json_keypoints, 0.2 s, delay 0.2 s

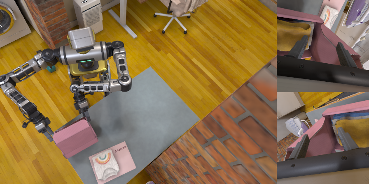R 546 -258 242, 63 33 -71, -70 -15 -70, 70. L 469 -42 242, 70 14 -71, 64 33 69, 70. Base. Camera 922 80 1546, -39 16 -90, 21 97 8
{"right": {"points": [470.8, -297.6, 327.1, 577.7, -251.4, 273.7, 514.8, -265.0, 211.3]}, "left": {"points": [385.4, -58.6, 326.6, 497.5, -27.5, 273.0, 440.1, -56.8, 210.8]}, "base": [0.0, 0.0, 0.000]}

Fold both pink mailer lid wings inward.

{"right": {"points": [457.6, -303.2, 324.0, 564.2, -256.6, 270.5, 501.2, -270.3, 208.2]}, "left": {"points": [372.5, -64.4, 323.7, 484.7, -33.5, 270.2, 427.2, -62.7, 207.9]}, "base": [-0.3, 0.0, 0.000]}
